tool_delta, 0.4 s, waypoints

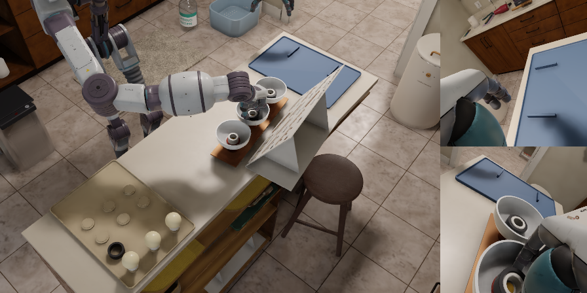R 123 1175 1121, -1 100 0, 72 1 70, 27, tips 20 25 153, 22 92 154, 9 53 89. L 223 1071 1638, 0 100 0, -99 0 14, 119, tips 22 22 148, 30 -138 149, 6 -138 150. Camera 1267, 0 78 63, 100 0 0

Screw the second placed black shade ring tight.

R501500499499500572485t502508499i501489499m500500494 L499499501500500500500t499501501
